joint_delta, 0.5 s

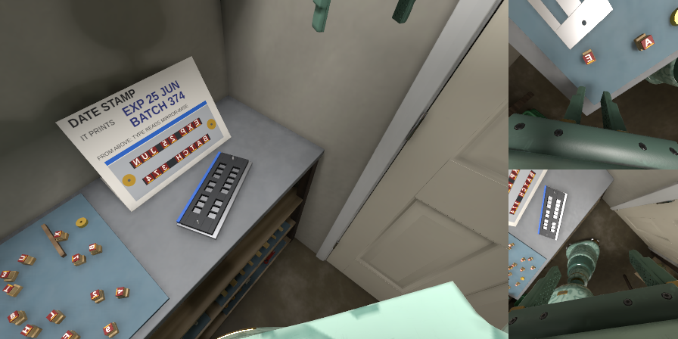R joints 145 41 -123 95 -90 112 -172, 429 -242 533, 2 0 -100, 0 -100 0, 110. L joints -51 24 52 111 84 -104 -15, 58 558 89, -1 0 -100, -29 -96 1, 26. Torso joints 457. Base. Head -13 52. Camera 106 -17 667, 60 -14 -79, -23 -97 0

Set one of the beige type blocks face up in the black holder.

R502499501503500500503500 L500499502497500502495500 B545442367
